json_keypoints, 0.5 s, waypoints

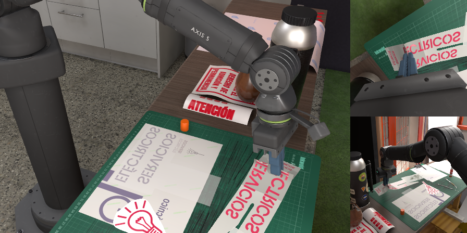R 695 448 44, 18 11 -98, 52 -86 0, 2. Camera 1073 55 577, -72 31 -62, 39 92 1
{"arm": {"points": [673.7, 434.7, 161.0, 689.3, 457.4, 43.7, 700.5, 438.8, 43.6]}}

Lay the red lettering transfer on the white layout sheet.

{"arm": {"points": [723.0, 343.4, 334.9, 737.8, 365.9, 217.4, 749.5, 346.8, 217.4]}}
